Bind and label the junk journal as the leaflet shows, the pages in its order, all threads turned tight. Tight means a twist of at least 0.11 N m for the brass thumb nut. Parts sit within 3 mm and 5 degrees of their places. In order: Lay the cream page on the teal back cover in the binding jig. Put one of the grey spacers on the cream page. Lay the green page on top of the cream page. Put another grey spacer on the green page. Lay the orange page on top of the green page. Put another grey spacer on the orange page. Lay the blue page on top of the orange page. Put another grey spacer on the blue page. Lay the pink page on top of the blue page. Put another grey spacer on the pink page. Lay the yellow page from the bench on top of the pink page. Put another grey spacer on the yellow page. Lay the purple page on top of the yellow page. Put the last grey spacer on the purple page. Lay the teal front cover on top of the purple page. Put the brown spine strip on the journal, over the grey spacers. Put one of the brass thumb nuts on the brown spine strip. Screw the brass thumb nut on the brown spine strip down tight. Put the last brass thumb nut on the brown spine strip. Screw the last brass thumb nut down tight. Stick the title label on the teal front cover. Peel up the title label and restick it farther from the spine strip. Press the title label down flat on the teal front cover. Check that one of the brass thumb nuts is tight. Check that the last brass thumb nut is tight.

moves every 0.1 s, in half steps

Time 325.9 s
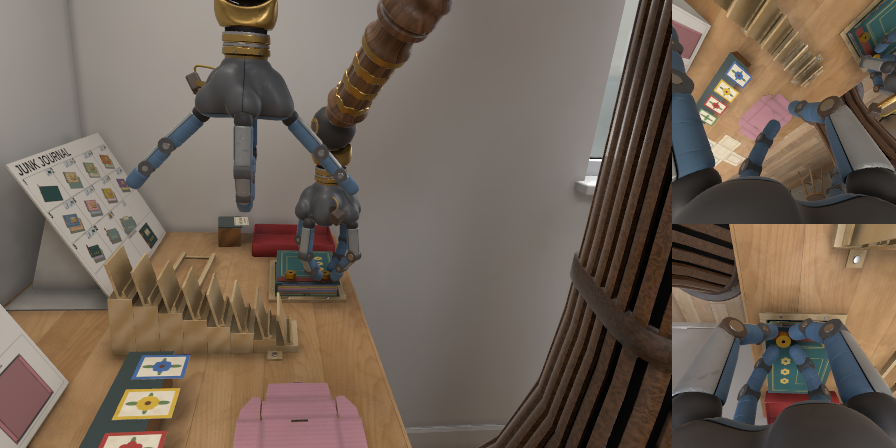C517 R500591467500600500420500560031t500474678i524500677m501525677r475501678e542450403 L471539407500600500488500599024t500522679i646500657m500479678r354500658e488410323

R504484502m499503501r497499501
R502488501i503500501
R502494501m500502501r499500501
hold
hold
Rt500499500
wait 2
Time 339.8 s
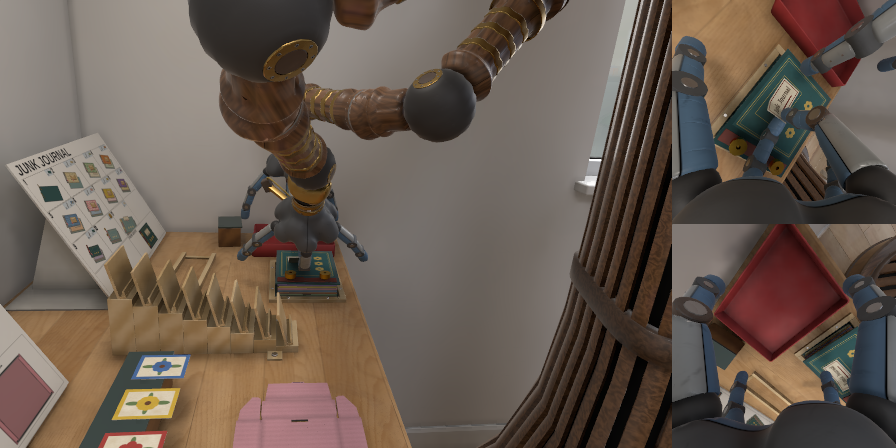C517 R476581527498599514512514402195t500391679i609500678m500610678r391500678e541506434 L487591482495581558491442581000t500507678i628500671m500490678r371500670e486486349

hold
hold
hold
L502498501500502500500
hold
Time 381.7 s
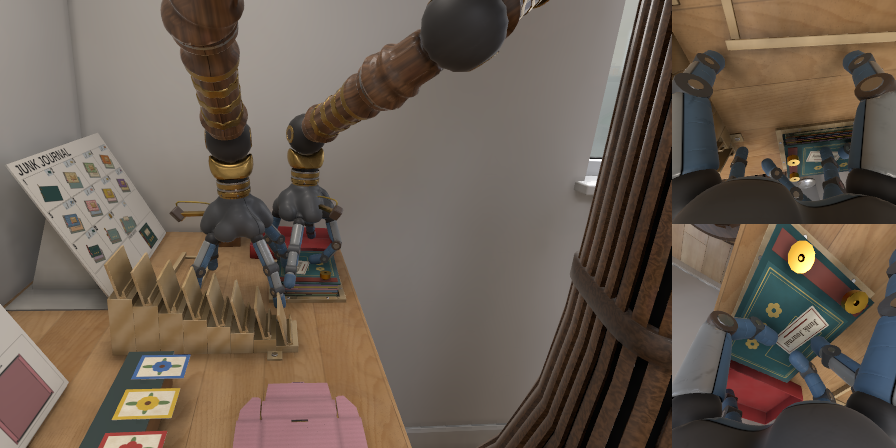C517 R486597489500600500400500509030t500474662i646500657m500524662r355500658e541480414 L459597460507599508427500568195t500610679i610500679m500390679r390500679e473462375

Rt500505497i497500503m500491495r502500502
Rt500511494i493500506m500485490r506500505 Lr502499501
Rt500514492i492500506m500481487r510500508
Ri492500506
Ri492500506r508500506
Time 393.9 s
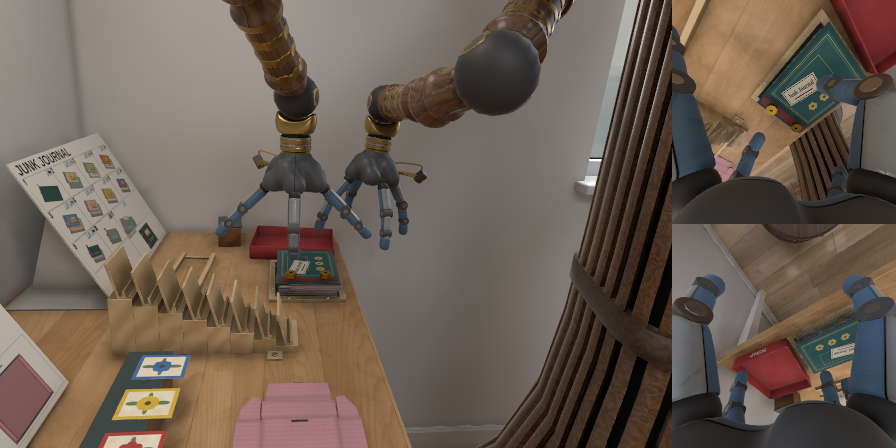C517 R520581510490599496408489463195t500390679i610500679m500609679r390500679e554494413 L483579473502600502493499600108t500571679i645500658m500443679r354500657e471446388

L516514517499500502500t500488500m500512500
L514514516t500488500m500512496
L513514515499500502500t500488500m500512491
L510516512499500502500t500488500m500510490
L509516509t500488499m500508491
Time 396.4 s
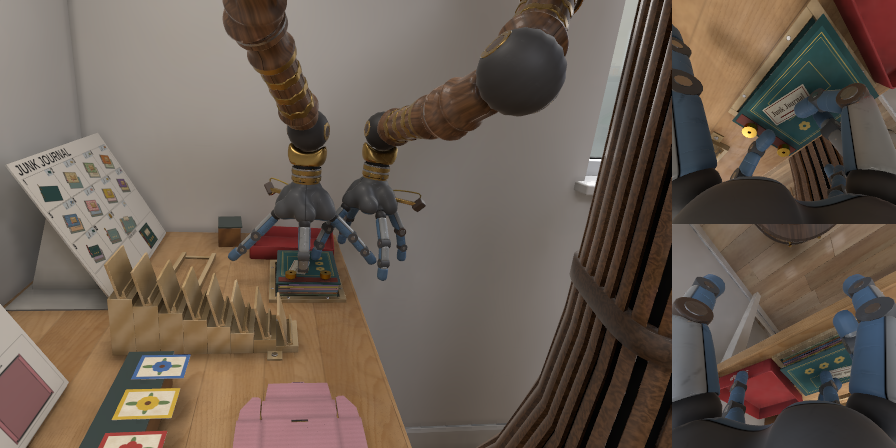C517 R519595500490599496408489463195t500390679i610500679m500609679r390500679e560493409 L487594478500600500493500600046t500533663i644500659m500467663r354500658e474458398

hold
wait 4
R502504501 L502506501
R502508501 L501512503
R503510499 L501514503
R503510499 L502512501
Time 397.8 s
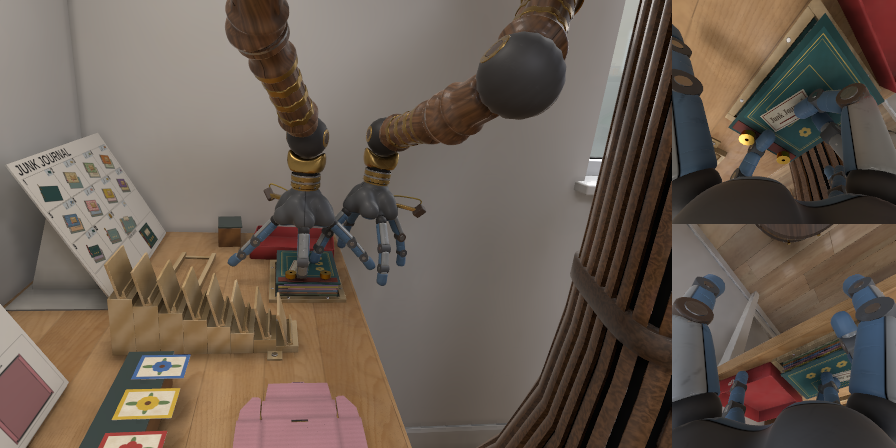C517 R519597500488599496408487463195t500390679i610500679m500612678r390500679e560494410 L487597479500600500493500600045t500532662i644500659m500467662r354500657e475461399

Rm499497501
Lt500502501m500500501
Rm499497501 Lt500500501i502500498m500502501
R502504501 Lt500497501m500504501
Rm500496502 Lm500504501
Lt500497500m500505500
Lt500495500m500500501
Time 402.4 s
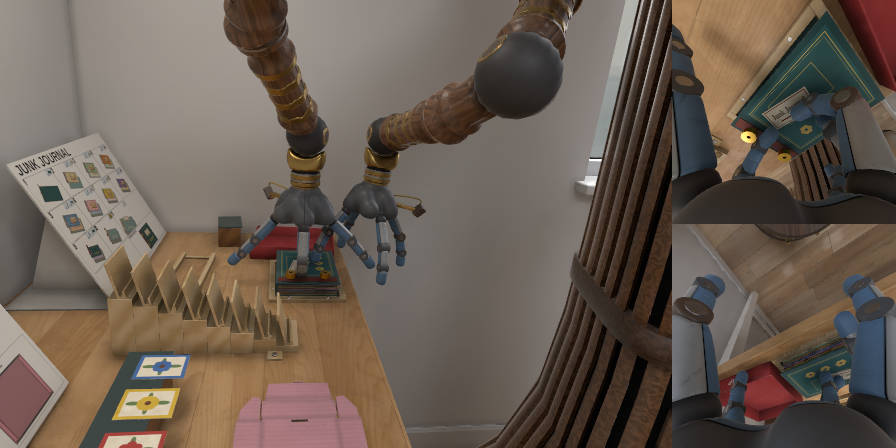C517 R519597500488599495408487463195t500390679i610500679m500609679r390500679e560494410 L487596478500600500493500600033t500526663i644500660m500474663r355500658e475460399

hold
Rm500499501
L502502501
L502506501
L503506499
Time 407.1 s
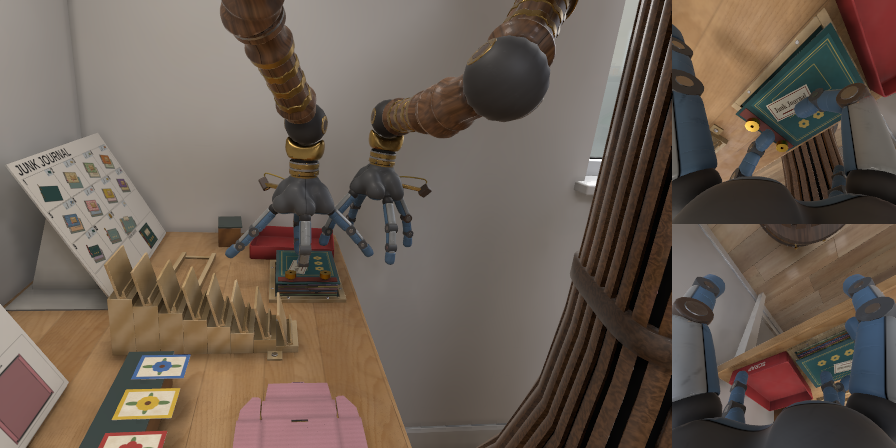C517 R525588510491600496408490463195t500390679i610500679m500610679r390500679e557495413 L486591478500600500483500599047t500533663i644500660m500467663r355500658e474457397

R540476577e468542551 L503498499500484500500
R536478573500500500500m500499500e472542553 L501496498500472500500
R531480560e477536547 L500494496500466500500
R525484545e482528538 L499494493500464500500
R516490530e487518527 L499494493500464500500
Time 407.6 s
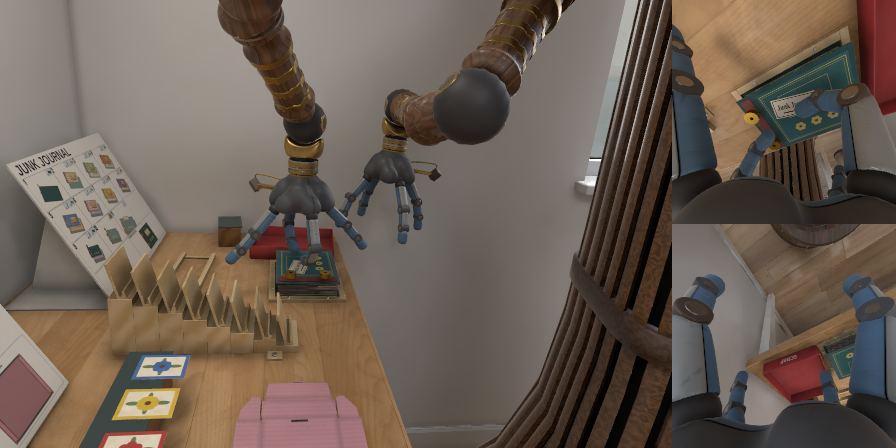C517 R533583527491600496408490463195t500390679i610500679m500609679r390500679e550506425 L486590477500600500456500590046t500533663i644500660m500467663r355500658e474458395

R511494519e493512519 L498496495500464500500
R507496508 L500496496500466500500
L500496496500466500500
L500496496499464502500
L498496495500464500500
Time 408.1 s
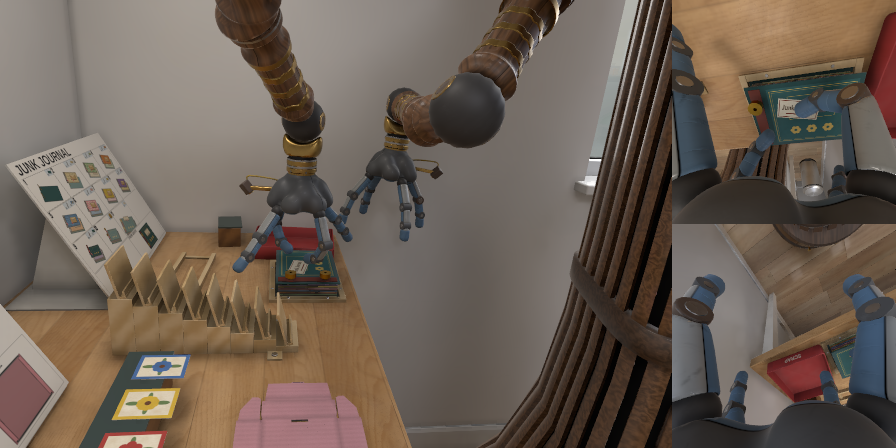C517 R534582528491600496408490463195t500390679i610500679m500609679r390500679e550507428 L485589476500600500428500569046t500533663i644500660m500467663r355500658e474459392

L500498496503466499500
L500500496505466498500
L501502498505466498500
L501504498508466497500
L503504499509466495500
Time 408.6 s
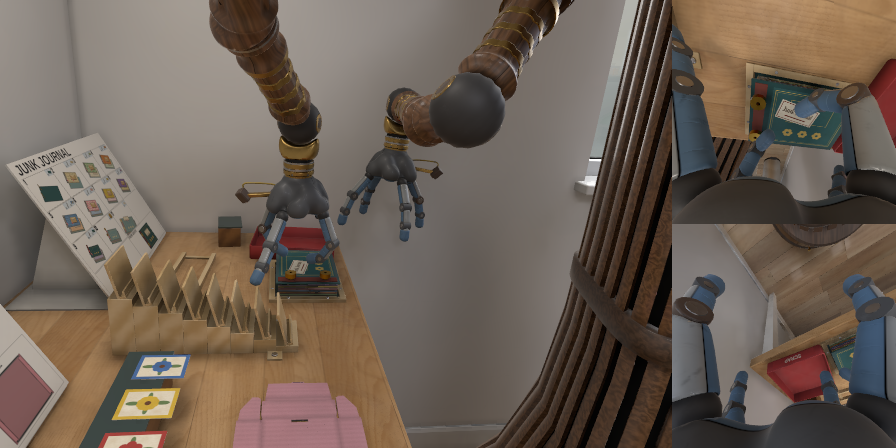C517 R534582528491600496408490463195t500390679i610500679m500609679r390500679e550507428 L484590475501600505410499545046t500533663i644500660m500467663r355500658e474463385

L503504499508466497500
L503504499508466497500
L503504499508468497500
L503508499507474499500
L503512499505480498500
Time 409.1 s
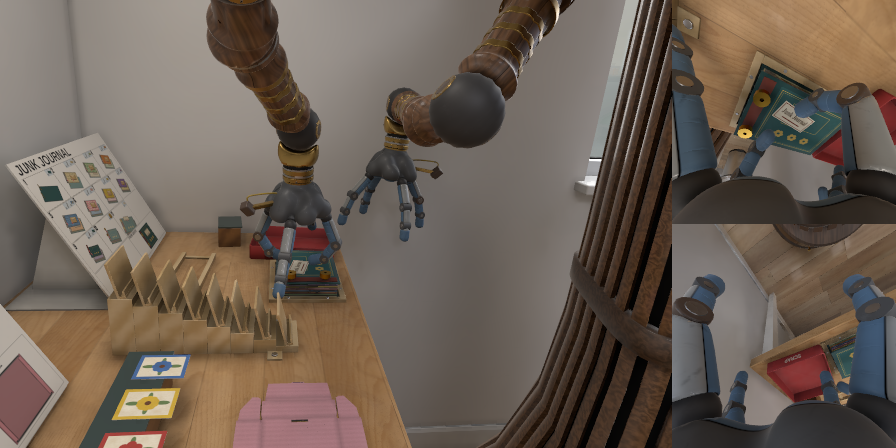C517 R534582528491600496408490463195t500390679i610500679m500609679r390500679e550507428 L485592476502599513401500513046t500533663i644500660m500467663r355500658e475468378

L503516499
L502516501500498500500
L502510501
hold
hold
hold
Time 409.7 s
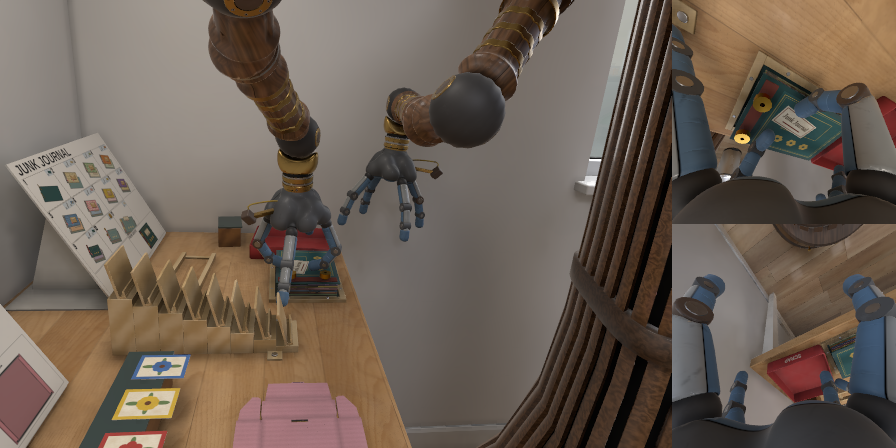C517 R534582528491600496408490463195t500390679i610500679m500609679r390500679e550507428 L485595476502599513401500511046t500533663i644500660m500467663r355500658e476471377

hold
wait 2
L502508501502498501500
L500514500
L502514501
L502508501
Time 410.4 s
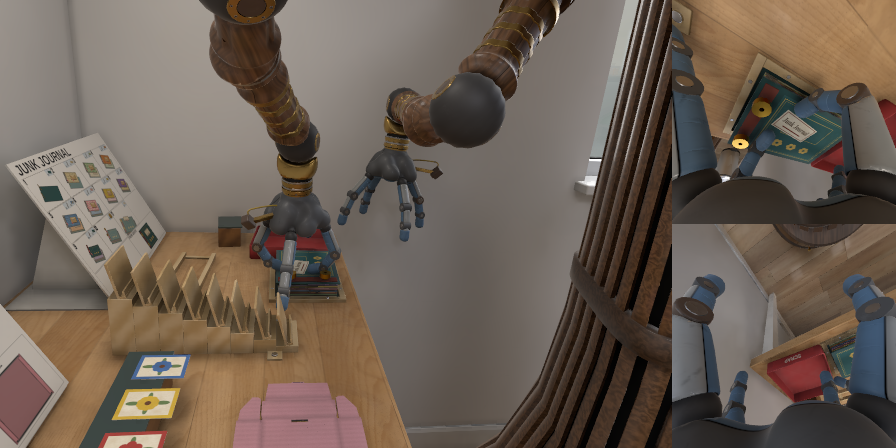C517 R534582528491600496408490463195t500390679i610500679m500609679r390500679e550507428 L484597476501599514400500510046t500533663i644500660m500468663r355500658e477473377

L502504501
Lt500499501i502500498m500502501
Lt500497501m500504501
hold
Lt500497501i503500497m500504501
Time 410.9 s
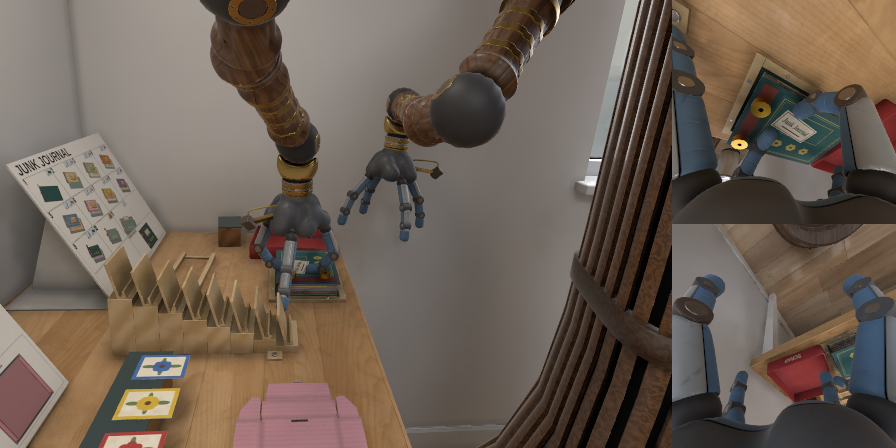C517 R534582528491600496408490463195t500390679i610500679m500609679r390500679e550507428 L484597476501599514400500510038t500529662i642500661m500472662r355500658e477473377

Lt500495501m500504501
Lm500504501
Lt500496500m500504500
Lt500496500m500504500
Lt500501500m499500500
Lt500499499i503500498m500503498r502500502
Lt500498498i498500501m500505497r507500506
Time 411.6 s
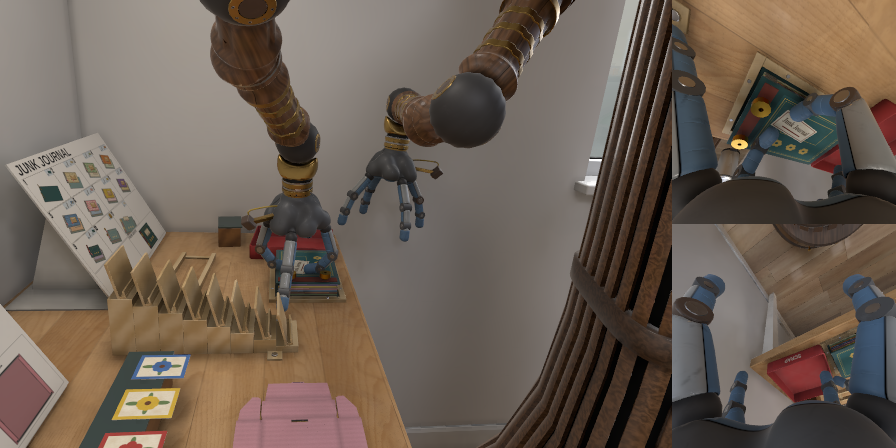C517 R534582528491600496408490463195t500390679i610500679m500609679r390500679e550507428 L484597476501599514400500510030t500525662i642500661m500475662r355500658e477473377

Li495500504r508500506
Li492500506r508500506
Li492500506r508500506
Li492500506r508500505
Li492500505r508500505
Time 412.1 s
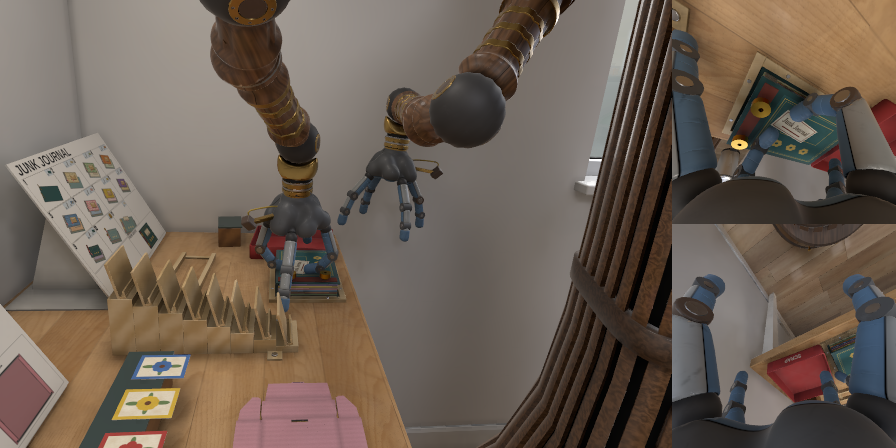C517 R534582528491600496408490463195t500390679i610500679m500609679r390500679e550507428 L484597476501599514400500510030t500525662i633500668m500475662r367500667e477473378

Li493500504r508500505
Lr506500504
Li495500503r506500504
Li495500503r505500503
L503500499
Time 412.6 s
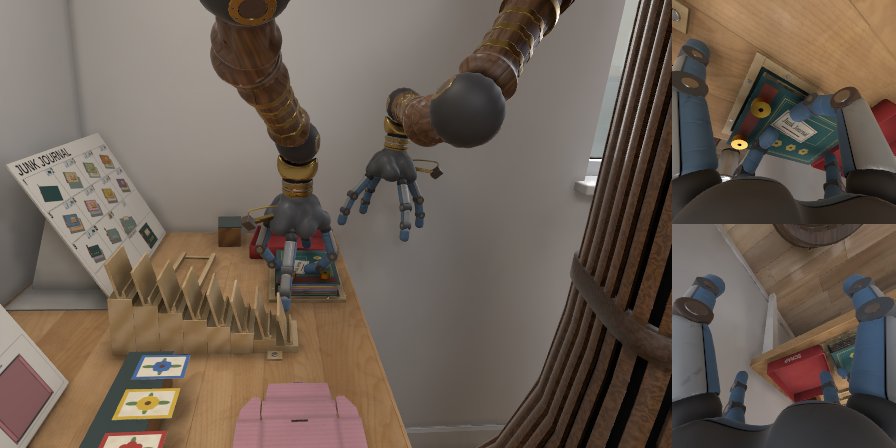C517 R534582528491600496408490463195t500390679i610500679m500609679r390500679e550507428 L484597476501599514400500510030t500525662i624500673m500475662r377500674e477473377

L503498499
L501496498
L501494498
L502494501
hold
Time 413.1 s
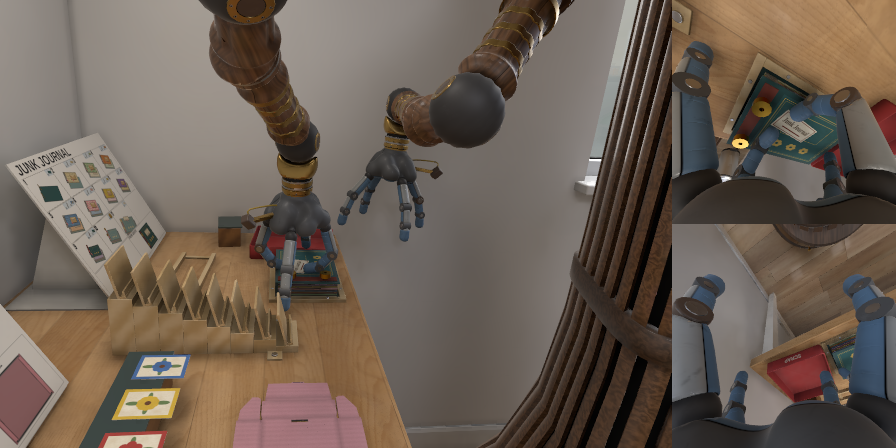C517 R534582528491600496408490463195t500390679i610500679m500609679r390500679e550507428 L484597476501599514400500510030t500525662i622500675m500476662r379500674e476473377

Li499500500
hold
hold
L503496499
hold
L503494499
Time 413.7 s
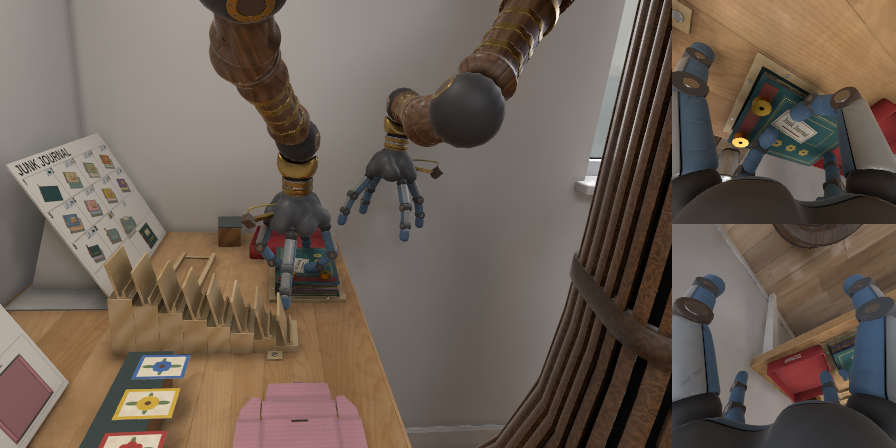C517 R534582528491600496408490463195t500390679i610500679m500609679r390500679e550507428 L484596476501599514400500510030t500525662i621500675m500476662r379500674e476472377

hold
L502496501
hold
hold
Lt500498499
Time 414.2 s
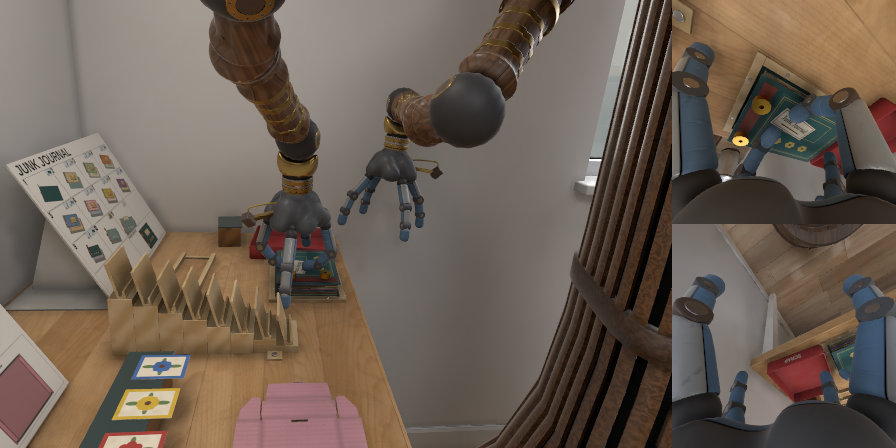C517 R534582528491600496408490463195t500390679i610500679m500609679r390500679e550507428 L484596476501599514400500510024t500523661i621500675m500479660r379500674e476472377

Lm500501500
Lt500498502i525500483m500501503r475500483
Lt500498502m500501503
Lt500497502m500502502
Lt500496500m500504500
Lt500495500m500505500
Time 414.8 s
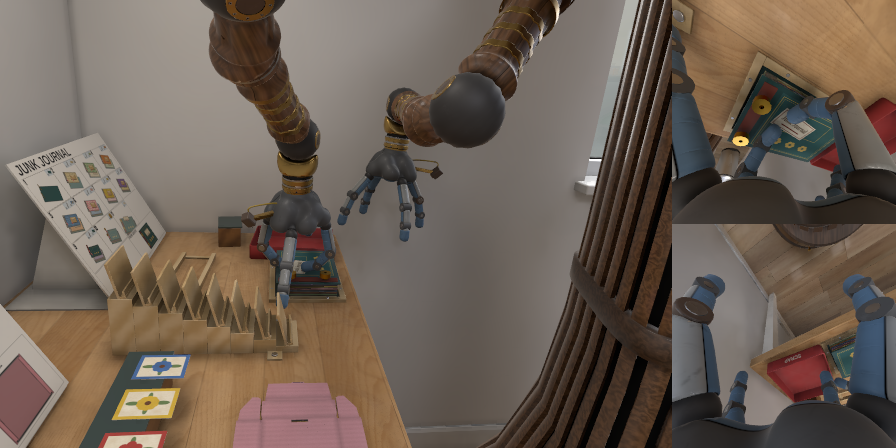C517 R534582528491600496408490463195t500390679i610500679m500609679r390500679e550507428 L484596476501599514400500510018t500519663i644500659m500481663r355500658e476472377

Lt500495500m500505500
Lt500495500m500505500
Lt500495500m500505500
Lt500495500m500505500
R501500498 Lt500503500m500497500
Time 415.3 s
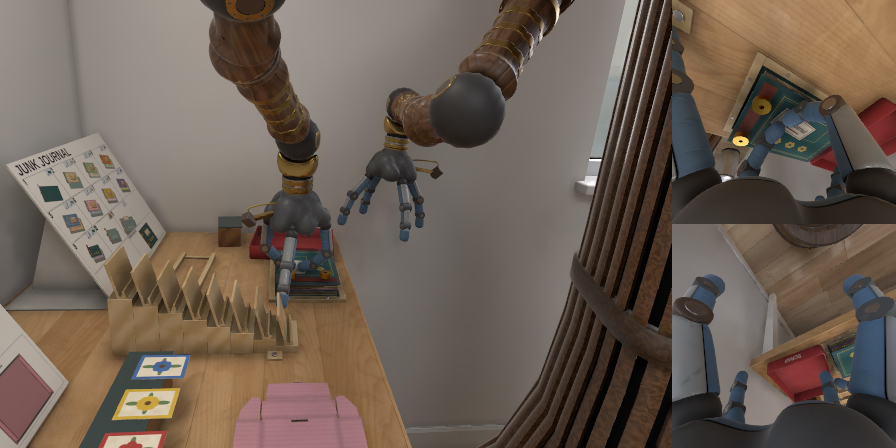C517 R534582528491600496408490463195t500390679i610500679m500609679r390500679e550507428 L484596476501599514400500510002t500510663i645500658m500489663r354500658e476472377

R495504487 L503498499t500510500m500490500
R487510471 L502496496t500515500m500485500
R475518446499500502500e516470459 Lt500517500m500482500
R465526425e527460444 Lt500513500m500486500
R463528417501500503500e530456443
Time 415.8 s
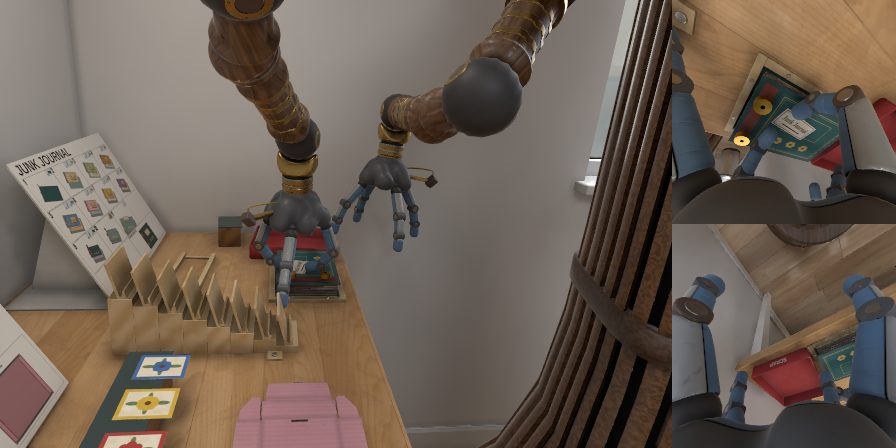C517 R529586520491599496408490463195t500390679i610500679m500609679r390500679e553501419 L484595475501599514400500510035t500528663i645500658m500473663r354500658e476472377

R463528420e526456451
R470530439499500502500e520472468
R477530460e511488486
R485528480e504498495
R493524492e501504503
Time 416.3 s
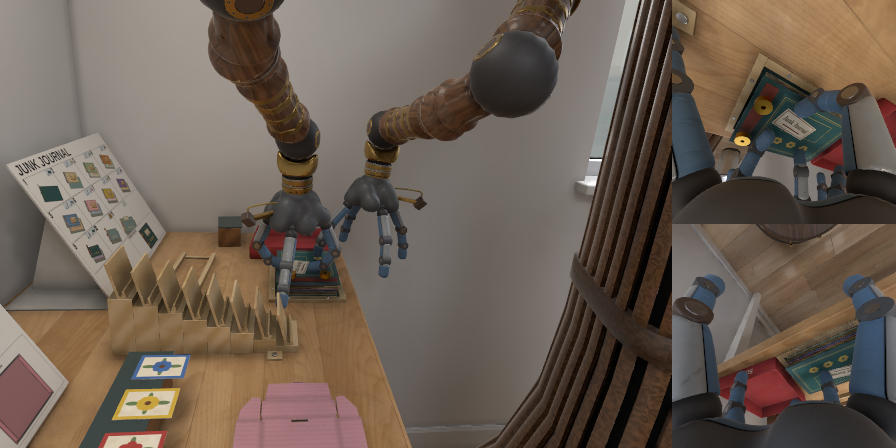C517 R520595502489599496408489463195t500390679i610500679m500609679r390500679e558494411 L484595475501599514400500510046t500533663i645500658m500467663r354500658e476472377

R499520497
R502514501
R504508502
Rm500499501
hold
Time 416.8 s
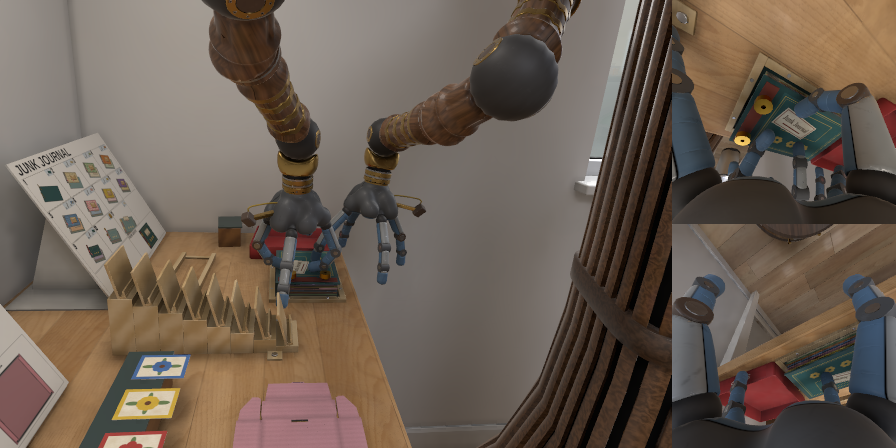C517 R520598502488599495408487463195t500390679i610500679m500611678r390500679e559495412 L484595475501599514400500510046t500533663i645500658m500467663r354500658e476472377

hold
Rm500497502 L502504501
L504510502
L504510502
Rm500497501 L502506501
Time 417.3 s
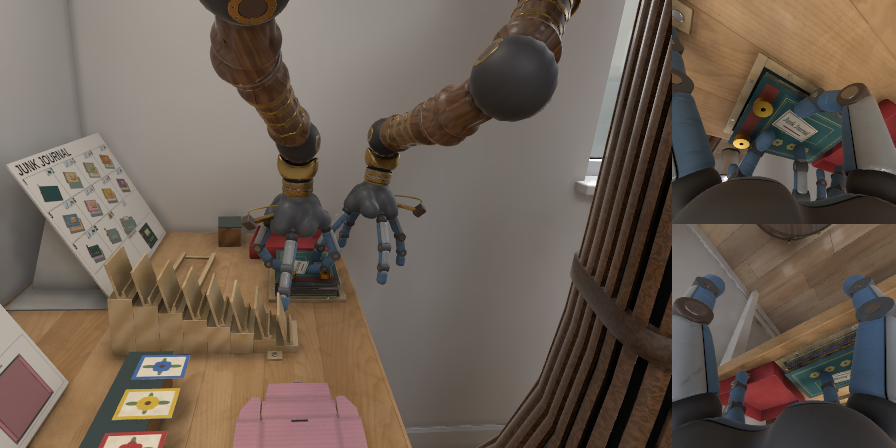C517 R520598502487599495408486463195t500390679i610500679m500611679r390500679e559495412 L485597475501599514400500510046t500533662i645500658m500468662r354500658e477473377

hold
Rm500496501 Lt500499501m500502501
Lt500493501m500508501
Lt500490501m500511501
Rm500496502 Lt500489500m500511500
L502504501t500499499m500502499
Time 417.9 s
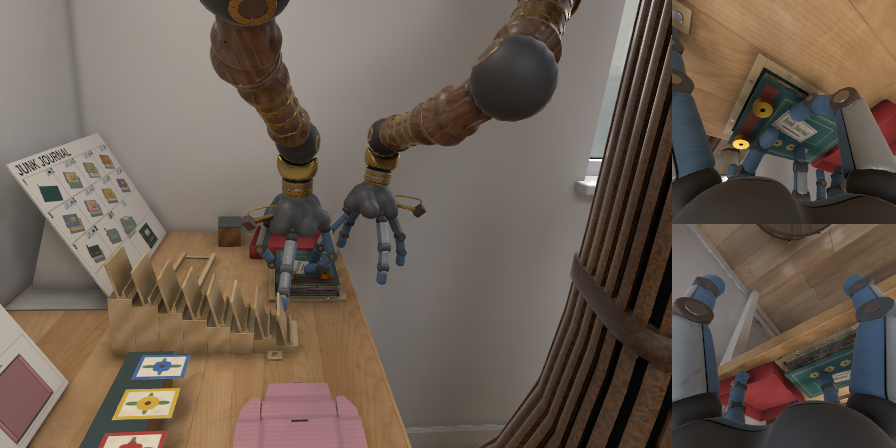C517 R520598502487599495408486463195t500390679i610500679m500611678r390500679e559495412 L484597475501599514400500510030t500525663i645500658m500476663r354500658e477473377

Lt500498497i496500504m500504496r503500503
Lt500496496i492500506m500507494r508500506
Rm500495502 Lm500506496r508500507
Li492500506r508500506
Li492500506r508500506
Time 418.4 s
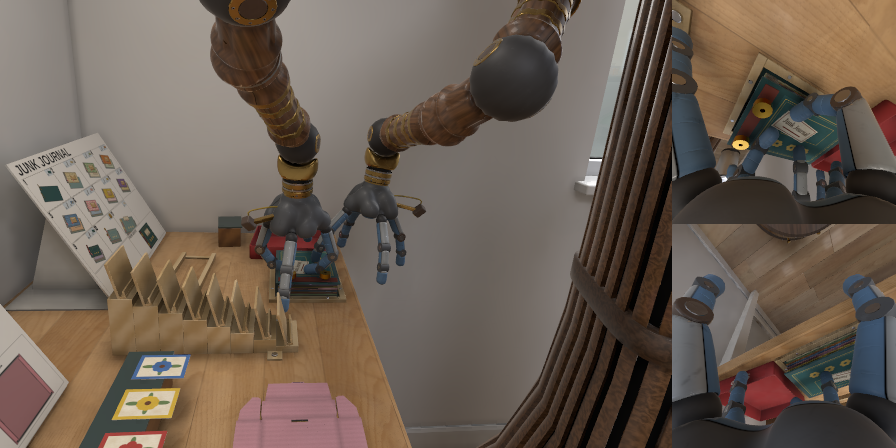C517 R520598502487599495408486463195t500390679i610500679m500610679r390500679e559495412 L484597475501599514400500510030t500525662i637500664m500476662r362500664e477473377

Li492500505r508500506
Li492500505r508500505
Li492500505r508500505
Li492500505r505500503
Rm500495502 Li491500505r506500503
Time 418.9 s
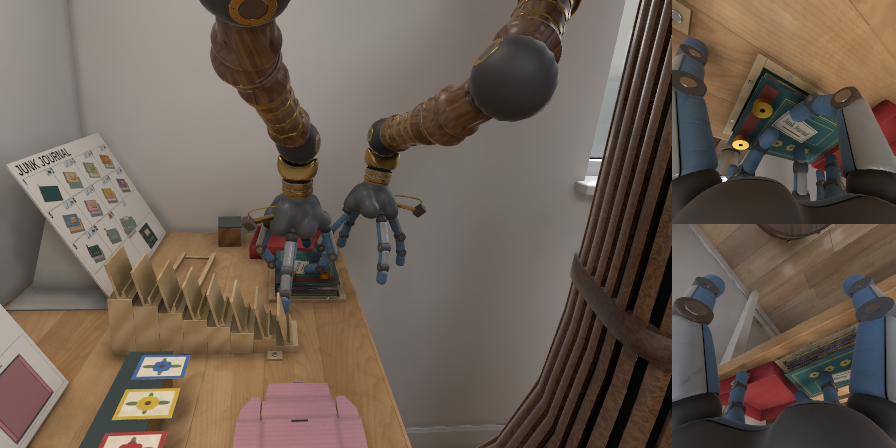C517 R520598502487599495408486463195t500390679i610500679m500610679r390500679e559495412 L484597475501599514400500510030t500525662i625500673m500476662r374500672e477473377

hold
L502498501t500497499i495500502m500505498r504500502
L502496501i496500502m500504498r504500502
L502496501t500498499i499500500m500503498
Rm500494502 Lt500499499i505500498m500501499r499500499
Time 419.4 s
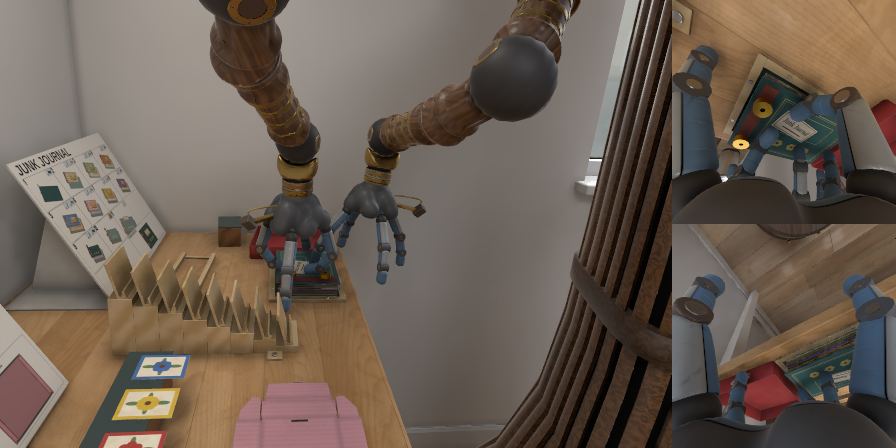C517 R519598502487599495408486463195t500390679i610500679m500610679r390500679e559495412 L484597475501599514400500510030t500525662i617500677m500476662r380500676e477473377

Li509500495r493500496
Li510500495m500502499r491500495
Li508500495r492500495
Li506500497r495500497
Li504500498r497500498
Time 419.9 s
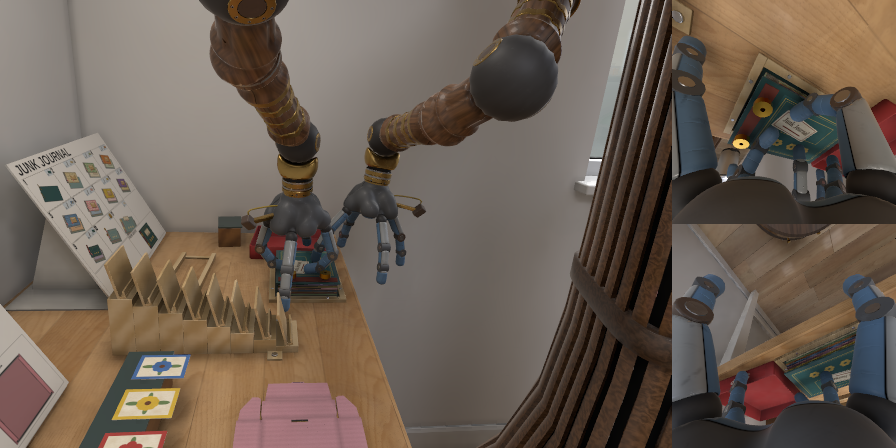C517 R519598502487599495408486463195t500390679i610500679m500610679r390500679e559495412 L484597475501599514400500510030t500525662i629500670m500476662r371500670e477473377

L502498501r498500499
Rm499495502 L502496501i501500499
hold
Lt500499500
Lt500499500r499500500
Rm500494502 Lt500500501i515500489m500500501r485500488
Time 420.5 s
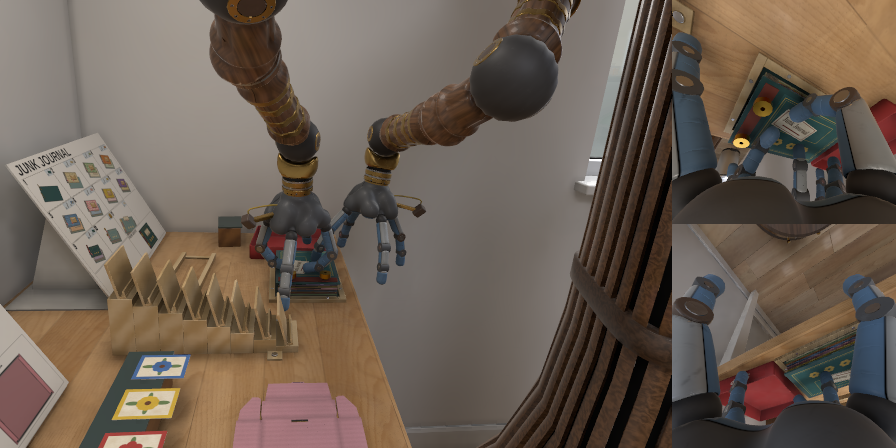C517 R519598502487599495408486463195t500390679i610500679m500610679r390500679e559495412 L484596475501599514400500510027t500524662i631500669m500477661r369500669e476473377

Lt500497501m500503501
Lt500496501
Lt500496501m500504501
Lt500495500m500504500
Lt500495500m500505500
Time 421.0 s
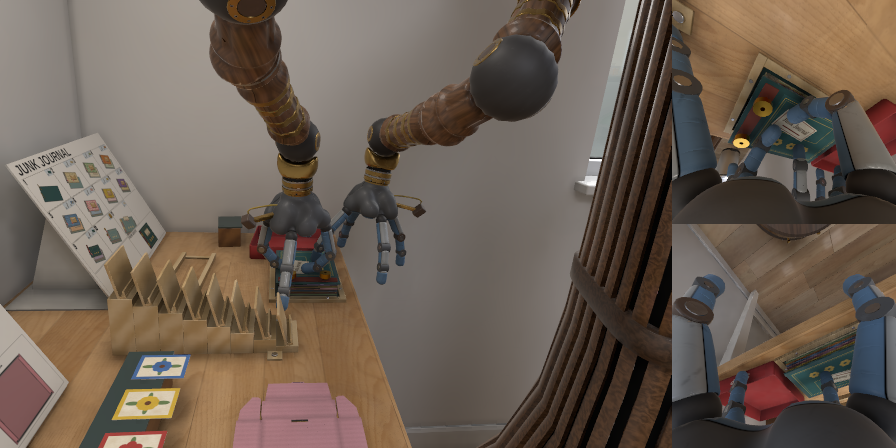C517 R519598502487599495408486463195t500390679i610500679m500610679r390500679e559495412 L484596475501599514400500510019t500520663i644500659m500481663r354500657e476473377

Lt500495500m500505500
L502498501t500495500m500505500
L502496501t500495500m500505500
Lt500495500m500505500
Lt500495500m500505500
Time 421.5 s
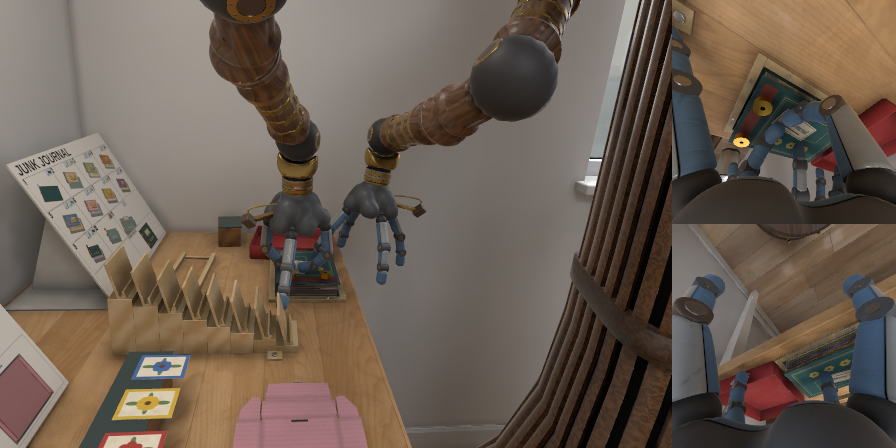C517 R519598502487599495408486463195t500390679i610500679m500610679r390500679e559495412 L484596475501599514400500510002t500511663i644500659m500489663r354500657e476472377

R502500501500500500500 Lt500495500m500505500
Lt500499499i501500499m500503498r501500501
Lt500498498i498500501m500504497r503500503
Rm500497501 Lt500497498i496500503m500505497r504500504
Li497500503m500504498r506500505
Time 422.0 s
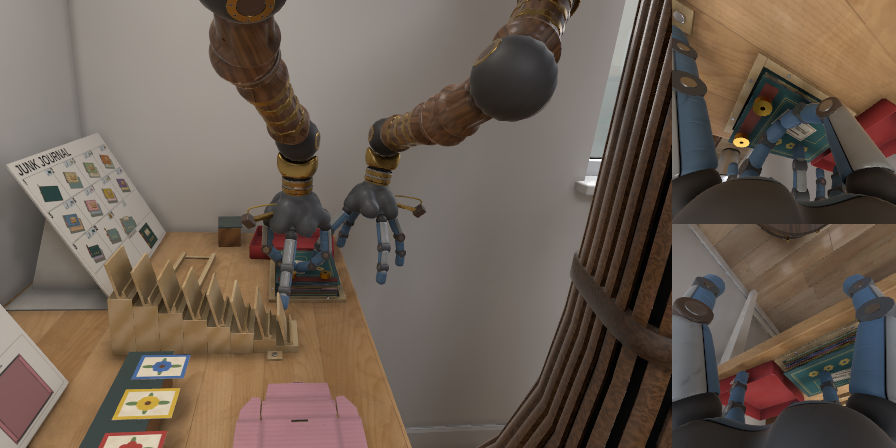C517 R519597502486599495408485463195t500390679i610500679m500608679r390500679e559495411 L484596475501599514400500510000t500508663i639500664m500492663r356500659e476473377

Li502500498r507500505
L502498501497500501500t500502499m500499498r503500503
R504504502m500497501 L502496501496500500500t500511499i505500496m500489499r497500498
R504506502502500496500m501498501 L502496501t500519501i506500495m500479503r493500494
R505506503503500495500 Lt500517500i505500496m500481501
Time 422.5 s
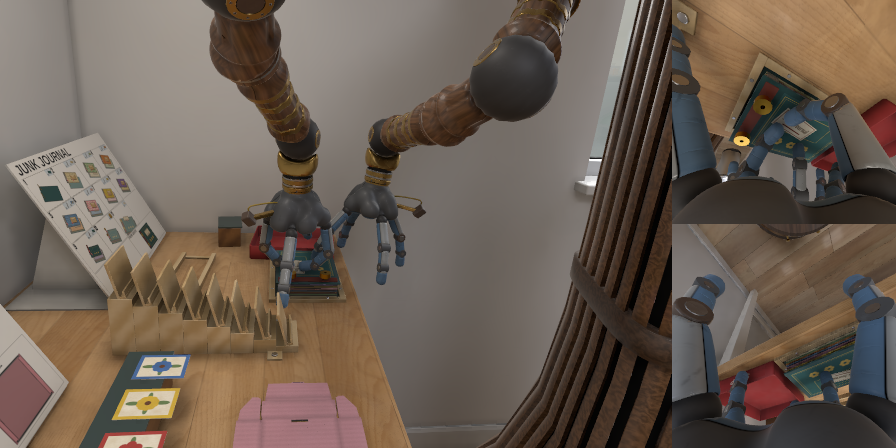C517 R519598502486599495408485463195t500390679i610500679m500610679r390500679e559495412 L484596475501599512400500510016t500518663i644500660m500482663r359500662e476472378

R504508502501500494500 Lt500512500
R504508502501500494500m500496502
hold
R503508499m499494502
L502502501
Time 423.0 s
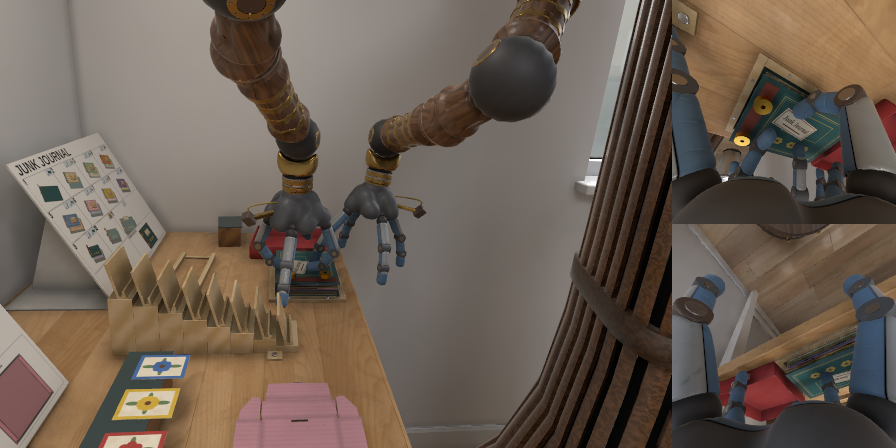C517 R520598502486599495408485463195t500390679i610500679m500612678r390500679e559495412 L484596475501599512400500510040t500530663i646500658m500471663r360500662e476472378

Rm499493503 L502506501r495500496
L502508501
R504506502m500493503 L502506501
L502504501r496500496
Lt500499500m500501500r498500498
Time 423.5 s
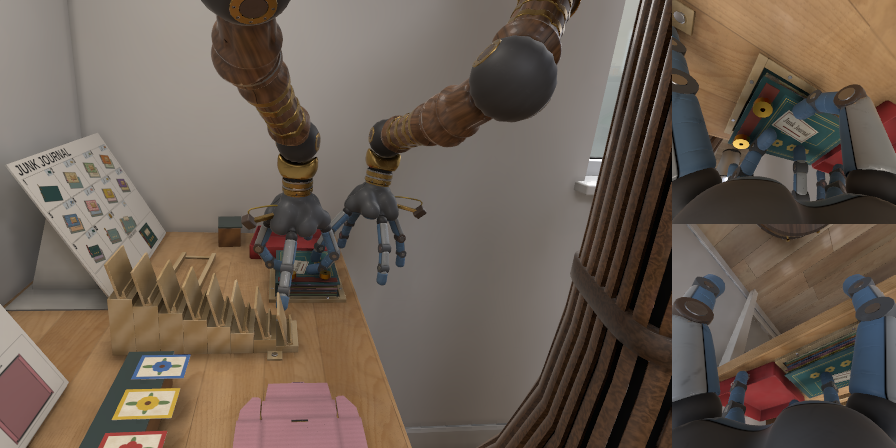C517 R520598502486599494408485463195t500390679i610500679m500611678r390500679e559495412 L484597475501599512400500510039t500530662i646500658m500471662r356500660e477473378

Rm500492503 Lt500496500m500504500
hold
Lt500496501m500504501
Rm500492503 Lt500496501m500504501
Rm500491503 Lt500501500m500500501
